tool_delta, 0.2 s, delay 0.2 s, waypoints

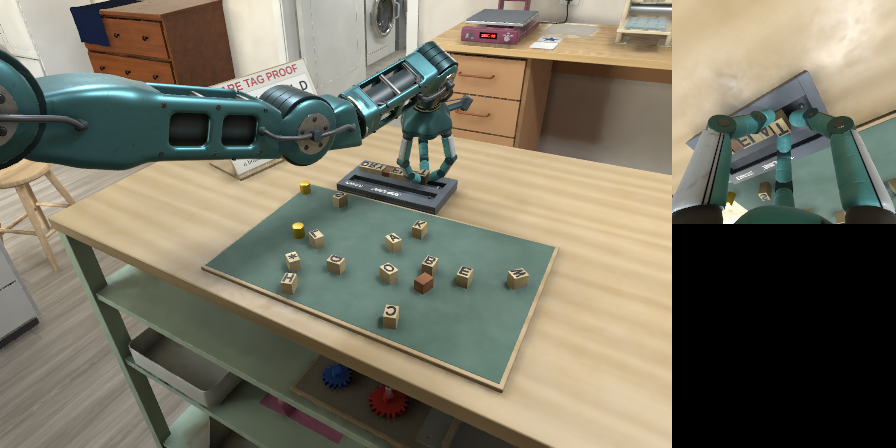R 149 449 845, 4 100 5, -5 6 -100, 23, tips 0 -21 152, 14 8 150, -19 11 153. Base. Camera 494, -3 55 83, 100 6 0

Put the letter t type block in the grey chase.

R500500505500501499485t500503499i500500500m505497497 B500500500
